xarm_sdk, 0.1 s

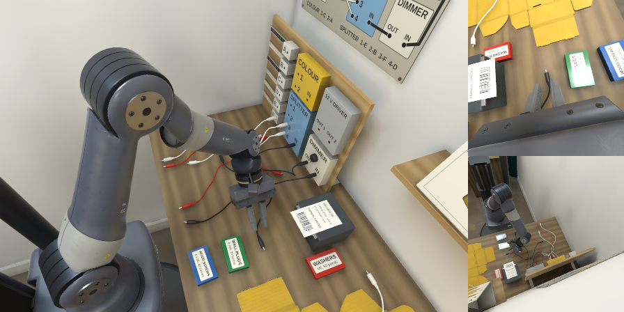R 454 26 60, 3 -57 -82, -100 -6 0, 20. Base. Camera 267 -258 719, 24 61 -76, 94 -33 2
arm.set_servo_cartesian([454.4, 25.5, 59.8, 179.7, -34.7, -86.4])
arm.set_gripper_position(157)
base.move(0.0, 0.0, 0.0)

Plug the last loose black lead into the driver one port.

arm.set_servo_cartesian([454.1, 6.9, 30.2, 180.0, -35.0, -87.9])
